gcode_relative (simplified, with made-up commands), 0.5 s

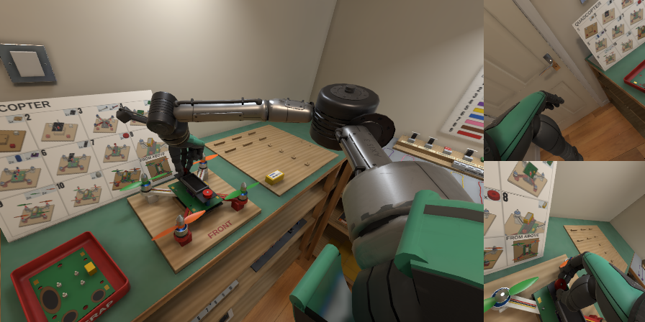R 556 -309 966, 0 2 -100, 54 -84 -2, 16, tips 13 31 124, 23 62 125, 6 61 125, -10 43 56, -22 42 51. L 431 286 1086, 1 0 -100, -100 1 -1, 96, tips 15 12 123, 21 -106 124, 4 -106 125, -13 -107 122, -28 -104 102. Base. Head -46 26. Camera 128 -66 1302, 56 -64 -52, -71 -70 10

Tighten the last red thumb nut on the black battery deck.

T1 G91 G1 X0.9 Y0.9 Z-0.3 A-0.8 B0.0 C-44.3 S0.6
